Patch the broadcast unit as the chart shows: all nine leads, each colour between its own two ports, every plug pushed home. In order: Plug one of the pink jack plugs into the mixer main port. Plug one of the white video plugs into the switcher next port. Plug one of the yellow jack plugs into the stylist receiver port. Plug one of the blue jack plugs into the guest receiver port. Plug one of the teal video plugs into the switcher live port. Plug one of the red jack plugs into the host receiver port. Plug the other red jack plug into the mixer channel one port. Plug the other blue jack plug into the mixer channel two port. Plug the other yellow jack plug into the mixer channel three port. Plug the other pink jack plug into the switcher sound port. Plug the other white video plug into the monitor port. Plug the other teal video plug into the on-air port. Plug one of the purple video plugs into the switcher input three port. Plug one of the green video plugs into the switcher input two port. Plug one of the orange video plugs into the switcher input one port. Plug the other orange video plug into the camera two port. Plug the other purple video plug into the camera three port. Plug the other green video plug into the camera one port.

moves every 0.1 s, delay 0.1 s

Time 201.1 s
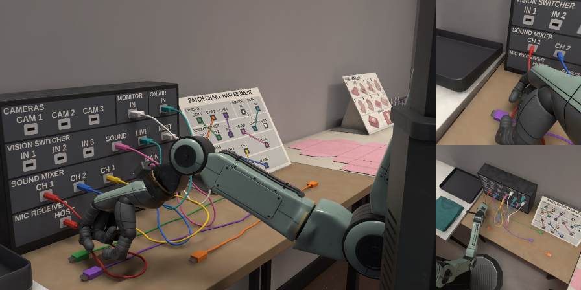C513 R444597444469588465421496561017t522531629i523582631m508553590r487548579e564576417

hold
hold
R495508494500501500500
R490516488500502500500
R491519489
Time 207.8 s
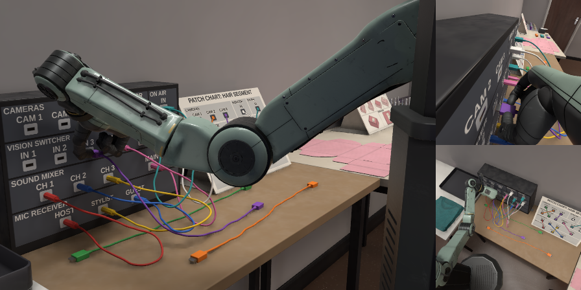C513 R433561492469588535571497570006t522537629i524572632m508554576r487552567e510542427

R497499502
R497499502500501500500t502512495r500500501
R497500502t503514494i503485492
R496500502500501500500t503516493i503484491
R496500503500502500500t504518492i504482490
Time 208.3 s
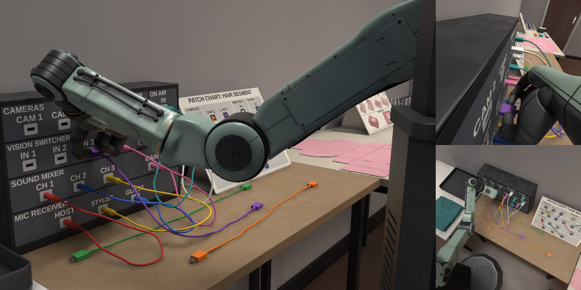C513 R432561493469588536573498569006t521538629i524572632m508554576r487552567e509540428

R495500503t504520490i504480488
R495500503499501500500t505522489i505478487
R495500504
R494500504500501500500
R494501504
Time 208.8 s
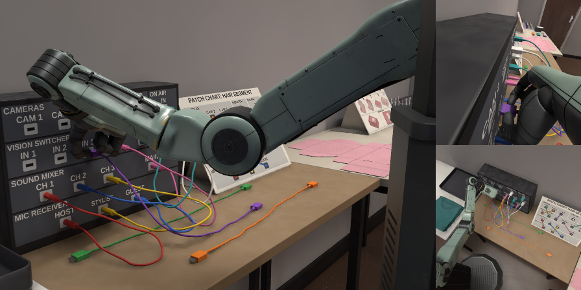C513 R431561494470588536574498567006t521538629i524572632m508554576r487552567e507538428

R494501503500501500500
R494500504500501500500
hold
hold
hold
